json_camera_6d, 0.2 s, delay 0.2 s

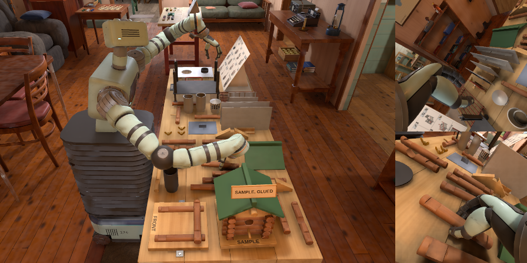R 104 148 1211, -28 82 49, 11 -48 87, 27, tips 13 19 105, 18 59 106, 4 58 106. L 80 -400 1443, 0 82 58, -97 -15 21, 33, tips 13 -17 105, 18 -62 105, 4 -62 105. Base. Camera 836, 0 -82 -58
{"right": {"position": [0.104, 0.148, 1.211], "rotation": [-0.953, -0.299, -0.042, 0.113, -0.483, 0.868], "gripper": 0.027, "thumb": [0.013, 0.019, 0.105], "index": [0.018, 0.059, 0.106], "middle": [0.004, 0.058, 0.106]}, "left": {"position": [0.080, -0.400, 1.443], "rotation": [-0.259, 0.557, -0.789, -0.966, -0.148, 0.213], "gripper": 0.033, "thumb": [0.013, -0.017, 0.105], "index": [0.018, -0.062, 0.105], "middle": [0.004, -0.062, 0.105]}, "base": [0.000, 0.000, 0.000]}

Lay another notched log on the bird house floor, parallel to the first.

{"right": {"position": [0.104, 0.143, 1.207], "rotation": [-0.953, -0.299, -0.042, 0.113, -0.483, 0.868], "gripper": 0.006, "thumb": [0.014, 0.033, 0.102], "index": [0.017, 0.050, 0.104], "middle": [0.004, 0.053, 0.104]}, "left": {"position": [0.080, -0.400, 1.443], "rotation": [-0.259, 0.558, -0.789, -0.966, -0.148, 0.213], "gripper": 0.033, "thumb": [0.012, -0.016, 0.104], "index": [0.018, -0.062, 0.105], "middle": [0.004, -0.063, 0.105]}, "base": [0.000, 0.000, 0.000]}
